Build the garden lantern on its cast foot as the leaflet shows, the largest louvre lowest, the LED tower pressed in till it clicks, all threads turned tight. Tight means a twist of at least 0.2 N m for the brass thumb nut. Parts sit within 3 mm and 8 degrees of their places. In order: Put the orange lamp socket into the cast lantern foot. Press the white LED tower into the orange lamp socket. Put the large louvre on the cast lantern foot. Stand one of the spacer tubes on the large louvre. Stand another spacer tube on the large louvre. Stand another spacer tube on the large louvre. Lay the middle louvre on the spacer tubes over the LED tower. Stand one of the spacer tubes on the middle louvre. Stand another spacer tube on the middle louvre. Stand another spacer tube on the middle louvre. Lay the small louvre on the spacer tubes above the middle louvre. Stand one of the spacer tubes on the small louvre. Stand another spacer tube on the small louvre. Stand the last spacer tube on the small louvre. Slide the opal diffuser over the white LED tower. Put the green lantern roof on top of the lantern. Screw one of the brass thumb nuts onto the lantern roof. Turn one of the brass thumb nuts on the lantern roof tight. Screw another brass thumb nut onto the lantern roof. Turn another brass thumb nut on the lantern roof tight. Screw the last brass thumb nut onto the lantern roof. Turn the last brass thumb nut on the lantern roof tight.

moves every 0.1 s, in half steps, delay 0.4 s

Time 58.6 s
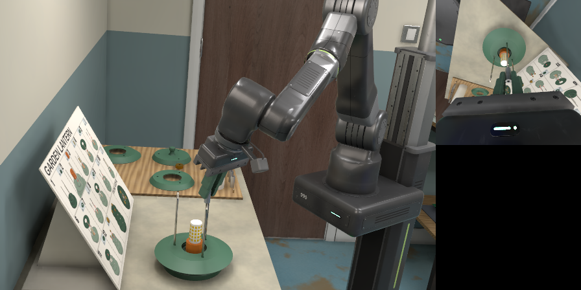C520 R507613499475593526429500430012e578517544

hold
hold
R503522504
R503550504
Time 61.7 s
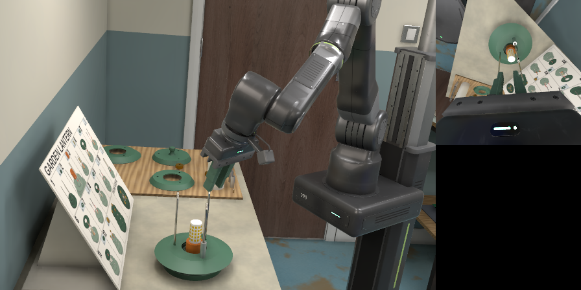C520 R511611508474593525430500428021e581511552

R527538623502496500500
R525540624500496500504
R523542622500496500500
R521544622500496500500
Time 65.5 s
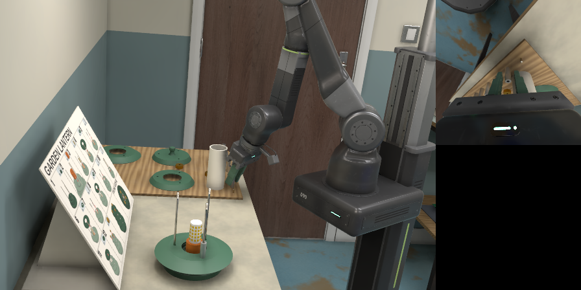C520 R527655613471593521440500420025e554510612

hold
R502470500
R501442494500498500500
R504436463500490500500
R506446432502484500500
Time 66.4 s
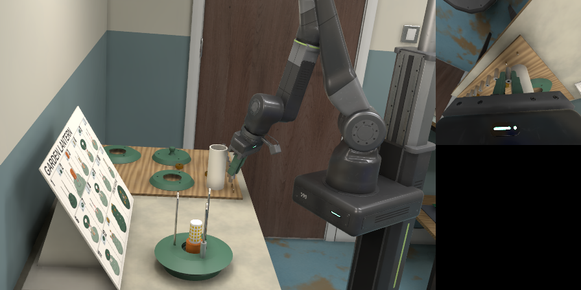C520 R527645610471594520443500418012e566503605

R489450388500474500500
R488448384500472498500
R484448385500472498500
R478450386500474498500
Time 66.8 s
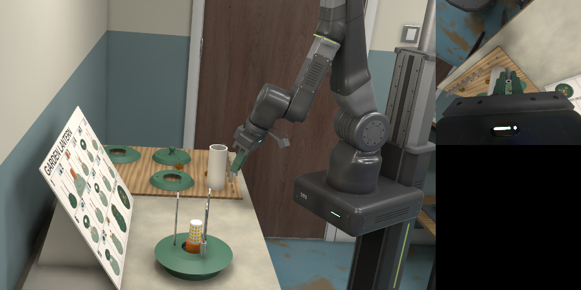C520 R527636591467593516456500410012e581498590

R474450385498474500500
R472452385498472500500
R468454386500472500500
R464458386500472500500
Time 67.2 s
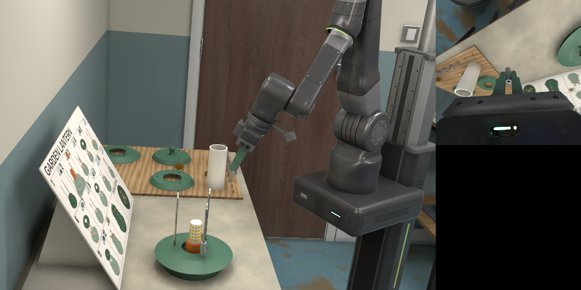C520 R524624567465593509476501403012e592496585

R461464389498474500500
R458476397498476500500
R463494417500480500500
R477516453500486500500
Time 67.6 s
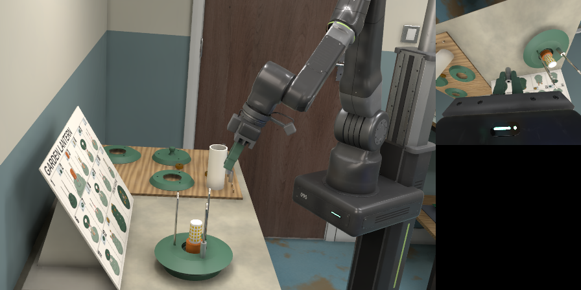C520 R518614541464593502496501400012e593497579

R489524483498494500500
R498514498
hold
hold
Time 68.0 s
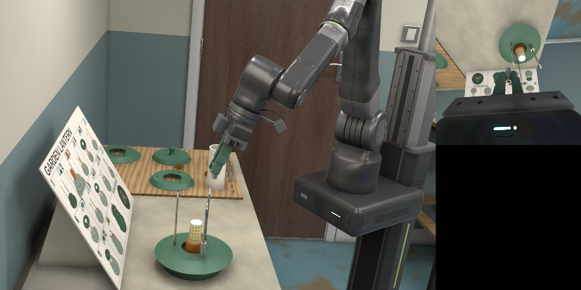C520 R510609519465593496514501401012e587501570

hold
hold
hold
R503498506
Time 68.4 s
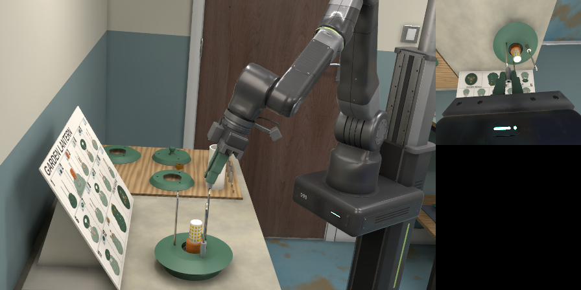C520 R508613516465593494516500401012e585502567

hold
hold
R500500502
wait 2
R502502502
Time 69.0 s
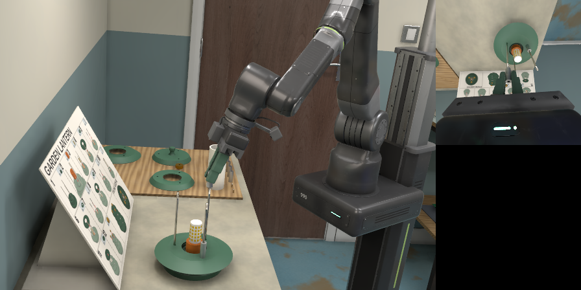C520 R508612517465593494516500401012e585502567

R502506502
R502508502
R500508502
hold
hold
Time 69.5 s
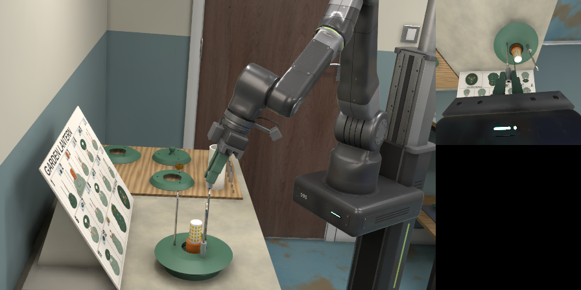C520 R508613517465593494516500401012e585502567

R502498502
hold
R502500502
R500518502
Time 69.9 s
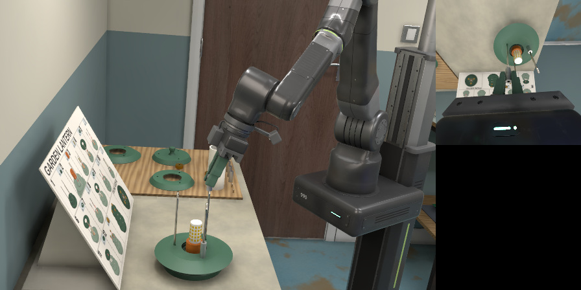C520 R508615517465593494516500401012e584503566

R500542502
R500568502
R502584502
R500592500
R502592502
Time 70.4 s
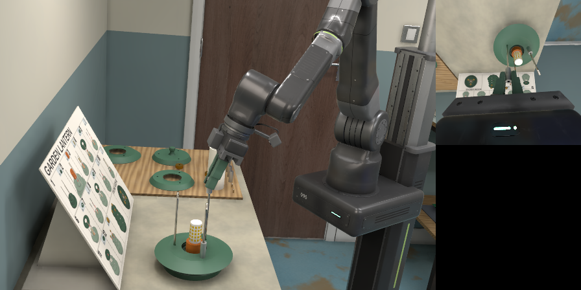C520 R508618517465593494516500401012e584503565

R502576502
R502554502500498500510
R500526502500498500509
R500508502498500500500
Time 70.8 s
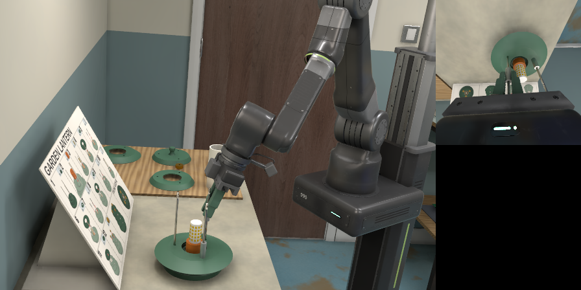C520 R508636517465593495516500401012e577510557

hold
hold
hold
hold
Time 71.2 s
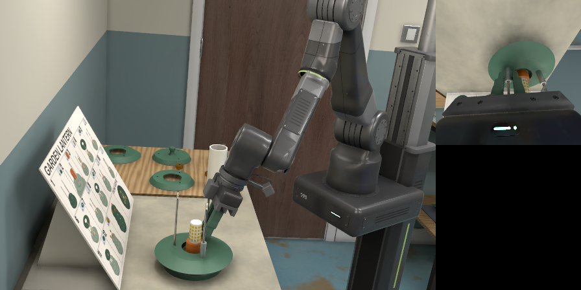C520 R508646517465593494517500401022e571516551

hold
R502476502
R502450502
R500422502
R500406502
R500398502
R505402503502504500500
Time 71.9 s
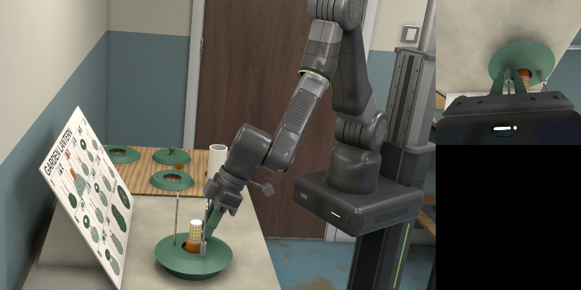C520 R508645517465593494517500401021e572515552

R520424509502520500500
R539450518500540500500
R555474530500558500500
R565488539500568500500
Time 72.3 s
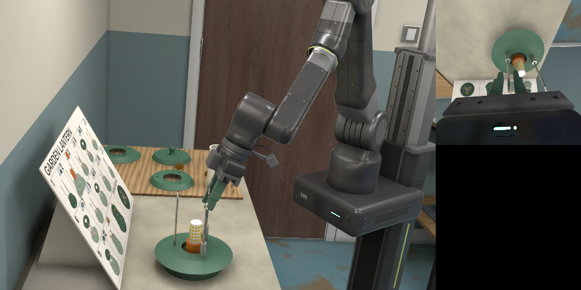C520 R508626517465593493517499401021e580506561

R568498546500570500500
R566500550502570500500
R563504553502572500500
R560506558500572500500
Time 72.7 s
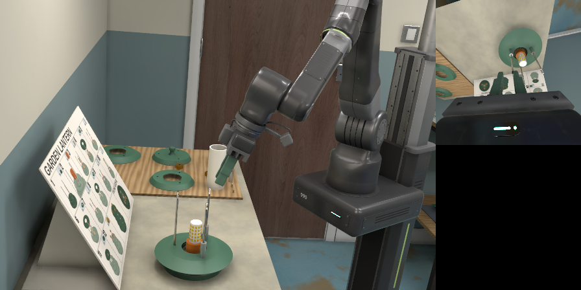C520 R516614521465593504490500401021e589501567

R558508560500570500500
R556510562502570498500
R552512563500572498500
R549514565500572500503
